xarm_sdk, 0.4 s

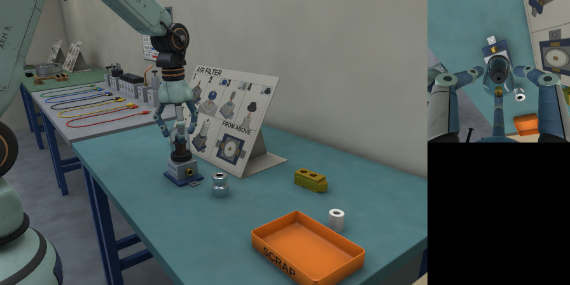R 416 98 137, 0 0 -100, 64 -77 0, 61, tips 0 -38 146, 33 19 146, -33 19 146. Base. Camera 19 -712 439, 50 79 -35, 83 -55 -6
arm.set_servo_cartesian([416.3, 97.5, 136.7, 179.9, -0.1, 39.9])
arm.set_gripper_position(363)
arm.move_thumb(0.0, -38.2, 146.2)
arm.move_index(33.1, 19.2, 146.1)
arm.move_middle(-33.4, 19.3, 146.4)
base.move(0.0, 0.0, 0.0)

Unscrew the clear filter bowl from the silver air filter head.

arm.set_servo_cartesian([416.2, 97.8, 136.7, 180.4, 0.0, -7.0])
arm.set_gripper_position(365)
arm.move_thumb(0.0, -38.3, 146.2)
arm.move_index(32.5, 18.6, 146.1)
arm.move_middle(-33.6, 19.5, 146.3)
